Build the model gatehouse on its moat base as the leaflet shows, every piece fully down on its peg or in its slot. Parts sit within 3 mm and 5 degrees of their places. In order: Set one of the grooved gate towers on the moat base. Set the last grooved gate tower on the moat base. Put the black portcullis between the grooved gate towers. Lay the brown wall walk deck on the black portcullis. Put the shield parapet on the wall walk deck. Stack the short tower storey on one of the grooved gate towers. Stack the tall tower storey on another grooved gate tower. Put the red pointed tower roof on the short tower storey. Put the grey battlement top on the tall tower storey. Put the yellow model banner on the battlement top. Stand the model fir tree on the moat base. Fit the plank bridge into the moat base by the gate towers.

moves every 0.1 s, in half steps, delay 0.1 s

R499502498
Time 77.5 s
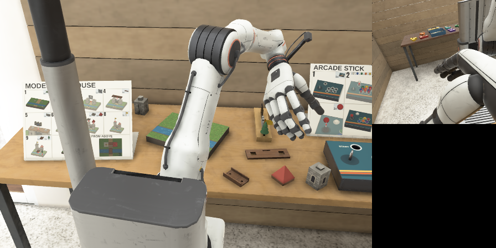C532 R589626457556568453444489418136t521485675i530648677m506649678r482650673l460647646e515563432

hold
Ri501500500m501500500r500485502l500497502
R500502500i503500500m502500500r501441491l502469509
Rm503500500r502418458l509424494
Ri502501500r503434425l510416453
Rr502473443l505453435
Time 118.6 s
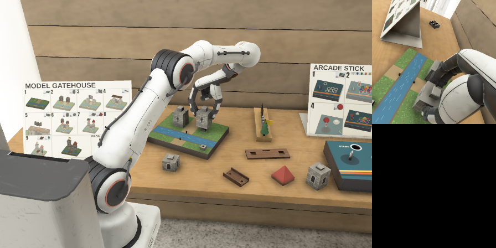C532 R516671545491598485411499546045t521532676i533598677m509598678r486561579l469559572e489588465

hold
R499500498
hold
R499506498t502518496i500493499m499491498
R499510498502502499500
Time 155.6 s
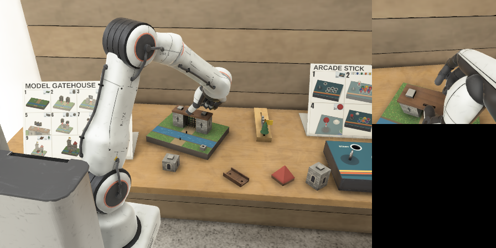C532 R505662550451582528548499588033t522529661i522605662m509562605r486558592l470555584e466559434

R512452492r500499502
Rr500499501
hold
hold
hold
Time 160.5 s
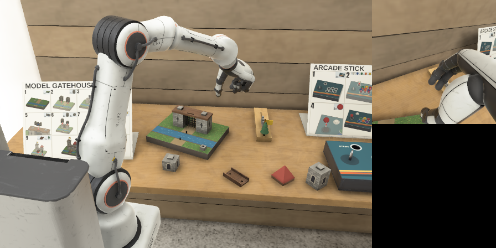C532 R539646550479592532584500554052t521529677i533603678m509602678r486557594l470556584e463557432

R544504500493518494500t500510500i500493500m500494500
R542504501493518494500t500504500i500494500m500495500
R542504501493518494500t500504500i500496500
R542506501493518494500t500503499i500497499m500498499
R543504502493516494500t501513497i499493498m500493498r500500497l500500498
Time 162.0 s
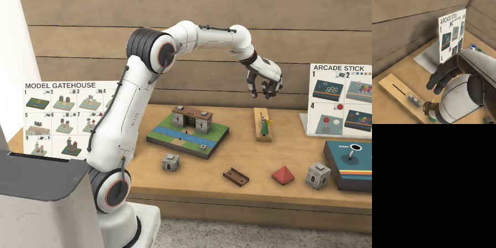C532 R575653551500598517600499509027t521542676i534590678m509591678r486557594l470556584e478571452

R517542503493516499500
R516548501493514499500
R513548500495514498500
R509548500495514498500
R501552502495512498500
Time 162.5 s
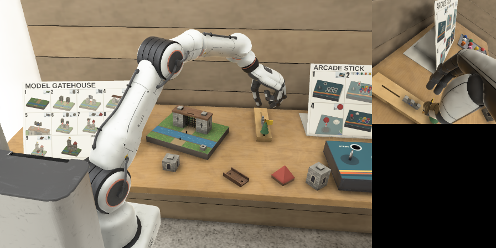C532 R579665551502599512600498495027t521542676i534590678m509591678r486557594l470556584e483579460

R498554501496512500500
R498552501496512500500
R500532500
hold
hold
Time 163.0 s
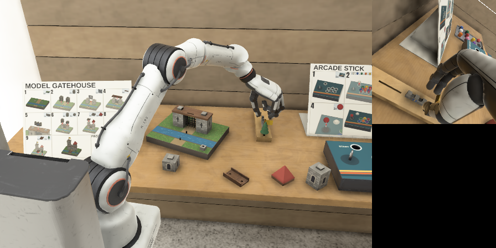C532 R579675551503600508599498487027t521542676i534590678m509591678r486557594l470556584e484584465

hold
hold
R502524508
R505546520
R504552523
R502538519
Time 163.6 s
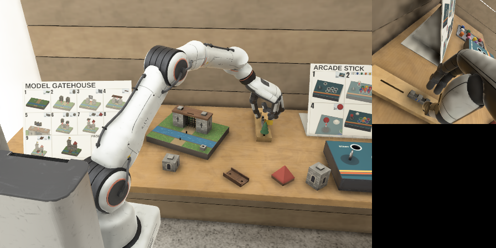C532 R579679553503600508599498487027t521542676i534590678m509591678r486557594l470556584e486587467

R500530515
R501524511500500500500
R500512504
R500504500
hold
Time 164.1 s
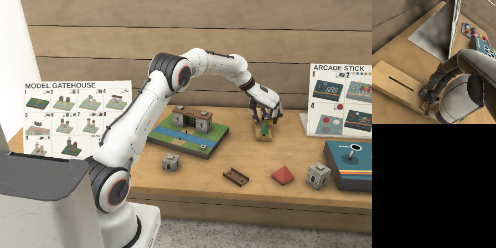C532 R580687557503600508599498487027t521542676i534590678m509591678r486557594l470556584e487593471

Rt500502500i500497500m500497500
Rt500504500i500495500m500495500
Rt500504500i500495500m500495500
Rt500504500i500495500m500495500
Rt500503500i500495500m500495500
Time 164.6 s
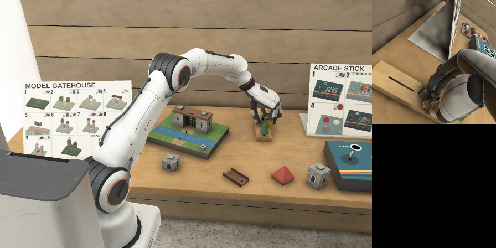C532 R580687557503600508599498487018t522546676i534585678m509585678r486557594l470556584e487593470

Rt500503500i500495500m500495500
Rt500503500i500495500m500494500
Rt500504500i500495500m500494500
Ri500494500m500494500
Rt500502500i500498500m500498499
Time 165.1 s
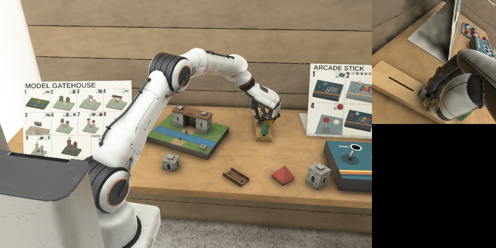C532 R580687557503600508599498487007t522550677i534578679m509578679r486557594l470556584e487593470

Rt500508497i499497498m499497497r500500497l500500498
Rt501514495i498495497m499494496r500500496l500500496
Rt501515495i498494497m499493496r500500496l501500496
Ri498493498m500492497r500500496l501501496
Rr500500496l501501496
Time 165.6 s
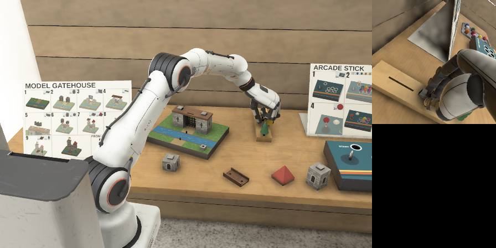C532 R580687557503600508599498487004t521552676i533577678m509577678r486557590l470556580e487593470

Rr500501496
Ri499493497r500501496l500501497
R499498498
R499484498r500501496l500501497
R497466499500498500500
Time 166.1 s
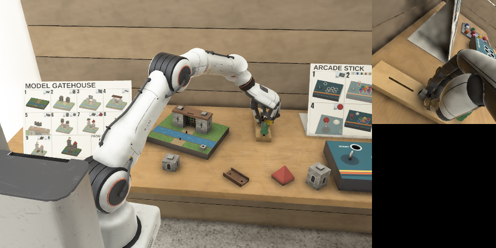C532 R580686557503600508599498487004t522552676i534577678m509577678r486558584l470558575e487593470

R488448499500492500500r499501497l500501498
R473442495500484500500
R446444492500474500500r499502499l500501499
R421456490500466500500
R408464487500462500500
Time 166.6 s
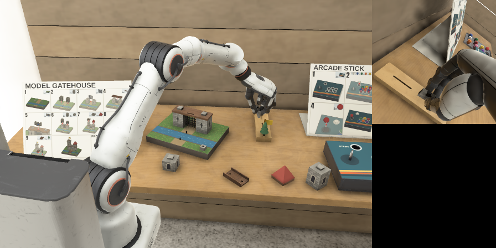C532 R571673556502600508600498503004t522552676i534577678m509577678r486559580l469559573e482582464

R406466486501460502500r500502499
R404466487499460503500
R406468488499462503500
R405468489499462503500
R406470488499462503500
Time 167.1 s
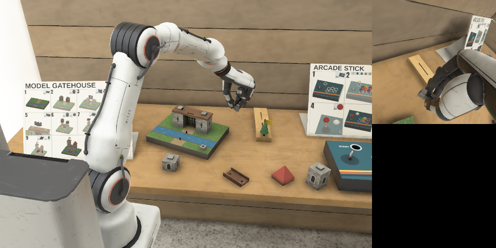C532 R543662553499600508591497542004t522552676i534577678m509577678r486561580l469560572e466563446

R406468488500460504500
R407468490500462504500
R407468490499462503500
R406470488499462503500
R407472490500460504500
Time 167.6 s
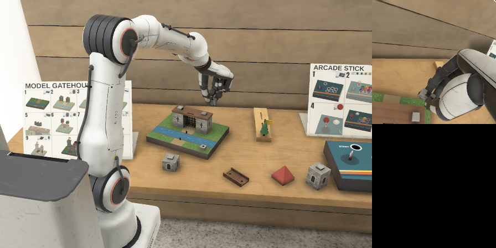C532 R520654550497600507573497569004t522552676i534577678m509577678r486561580l469560572e457557434

R414482491500462504500
R433512493500464504500
R454542495500470504500
R477556497500482504500
R494550501499492503500
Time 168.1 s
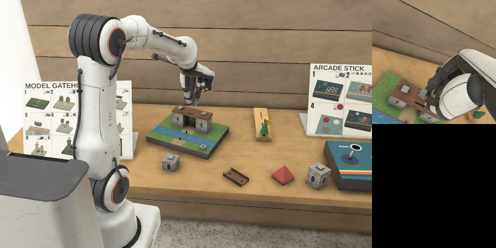C532 R502657548494600506547498588004t522552676i534577678m509577678r486561579l469560572e452554427

R500532500
R502512499
hold
hold
R498510501
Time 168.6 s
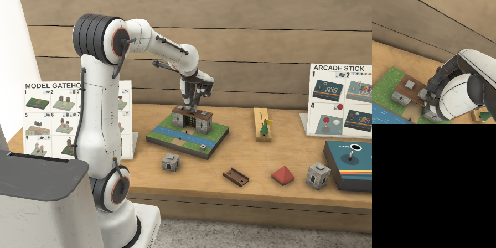C532 R502661548493600505546499589004t522552676i534577678m509577678r486561579l469560572e453555429

R498516501
R500516500500498500500
R500510500
R499510498
R499512498
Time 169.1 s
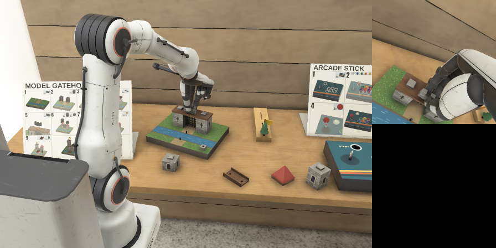C532 R502664548493600505546499589004t522552676i534577678m509577678r486561579l469560572e454555430

R500512500
R500512500
Rt502513496m499492496
R499504498
hold
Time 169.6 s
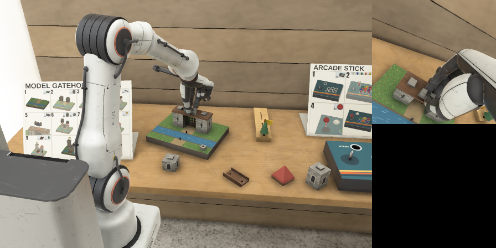C532 R502666548493600505546499589004t522551676i534577678m509576678r486561579l469560572e454555430

hold
Rt501507498i499497499m500496498
Rt501500500i500499500m500499500
Rt500499500i500501500m500501500
Rt500499500i500502500m500502500
Rt500498500i500502500m500502500
Rt500498500i500503500m500503500
Rt500494500i500508500m500509500r500497504l501497503
Rt500496500r500496505l500498504
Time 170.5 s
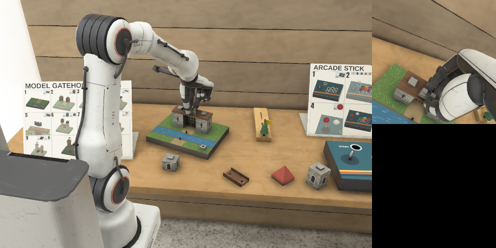C532 R502666548493600505546499589012t522548676i534581678m509581678r486561580l469559572e454555431

Rt500499500i500505500r500498509l501498508
Rr500500506l501500505
Rr500500503l501500502
Rr500500503l500500502
hold
Rr500500503l500500502
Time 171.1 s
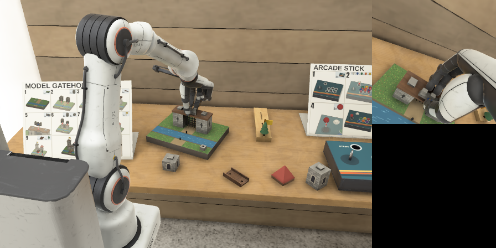C532 R502666548493600505546499589021t522545676i534587678m509588678r486558590l469557581e454555431

Rr500500503l501500502
R499494498r500499502
R501478497l501499502
R501454497501500502500t499494500i500506500m500506499
R502436499502500504500t499488500i500512500m500511499
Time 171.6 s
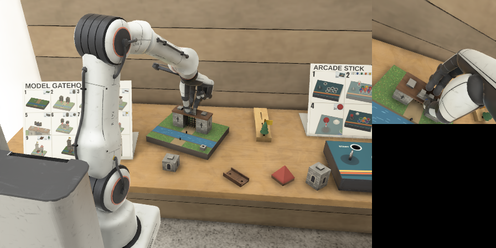C532 R502662548493600505546499589022t522545676i534588678m509588678r486557594l470556584e454555429

R503432483505498511500t500484500i500516500m500515500
R505442458507494521500t500483500i500516500m500517500
R504466446511492524500t500486500i500514500m500514500
R501500445509494520500i500508500
R502526446506496517500
